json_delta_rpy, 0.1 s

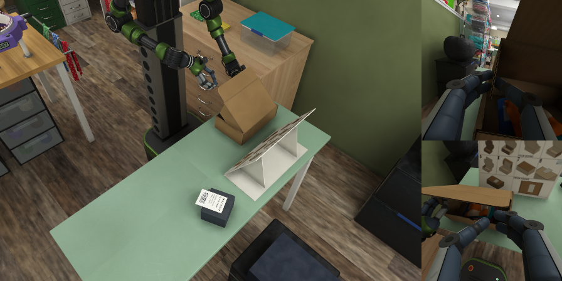R 387 -68 244, 74 27 -62, 35 -94 0, 8, tips 0 -12 145, 12 12 146, -12 13 146. L 473 184 129, 100 9 3, 8 -99 10, 0, tips 0 10 145, 12 -6 147, -12 -8 146. Base. Camera 1198 -904 1204, -45 46 -77, 69 72 2

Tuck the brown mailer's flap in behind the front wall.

{"right": {"position": {"x": -0.4, "y": 8.5, "z": 6.1}, "rotation": {"roll": -0.8, "pitch": 2.5, "yaw": -0.9}, "grip": 0.04, "thumb": {"thumb_x": 0.0, "thumb_y": 1.9, "thumb_z": -1.4}, "index": {"index_x": 0.0, "index_y": -3.4, "index_z": -1.1}, "middle": {"middle_x": 0.0, "middle_y": -3.2, "middle_z": -1.2}}}
